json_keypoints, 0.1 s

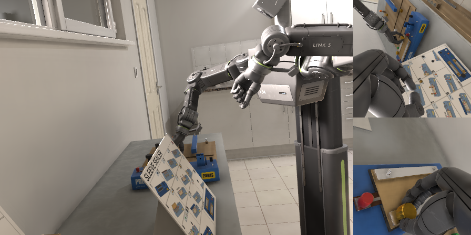R 457 -264 85, 0 0 -100, 99 16 0, 16, tips 10 25 104, 21 53 106, 5 54 105, -8 34 50, -18 33 45. L 471 269 368, 57 -2 -82, 34 92 21, 0, tips 15 -31 91, 16 -48 92, 6 -37 62, -8 -34 56, -18 -33 50. Base. Camera 1009 1031 535, -40 -90 -18, -90 42 -13
{"right": {"points": [457.0, -264.1, 205.2, 439.3, -266.7, 85.2, 474.6, -261.0, 85.2], "thumb": [9.8, 25.0, 103.9], "index": [21.2, 52.7, 105.6], "middle": [5.5, 54.0, 104.9], "ring": [-8.4, 33.6, 49.9], "little": [-17.8, 32.8, 45.1]}, "left": {"points": [402.5, 271.9, 466.0, 474.3, 278.2, 369.6, 467.6, 259.9, 365.5], "thumb": [14.8, -31.0, 90.6], "index": [16.0, -47.6, 92.0], "middle": [5.6, -36.8, 62.4], "ring": [-8.5, -34.0, 55.5], "little": [-18.3, -33.2, 50.2]}, "base": [0.0, 0.0, 0.000]}

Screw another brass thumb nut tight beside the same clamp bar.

{"right": {"points": [457.5, -264.5, 205.7, 447.4, -264.5, 85.7, 467.5, -264.3, 85.7], "thumb": [16.3, 51.0, 93.4], "index": [17.7, 38.2, 100.1], "middle": [4.6, 41.7, 99.7], "ring": [-8.4, 34.6, 48.5], "little": [-17.6, 33.3, 43.9]}, "left": {"points": [402.3, 271.6, 466.0, 474.3, 278.1, 369.7, 467.5, 259.7, 365.5], "thumb": [14.8, -31.1, 90.7], "index": [16.0, -47.7, 92.1], "middle": [5.5, -36.8, 62.5], "ring": [-8.5, -34.0, 55.6], "little": [-18.2, -33.2, 50.2]}, "base": [0.1, 0.1, 0.000]}
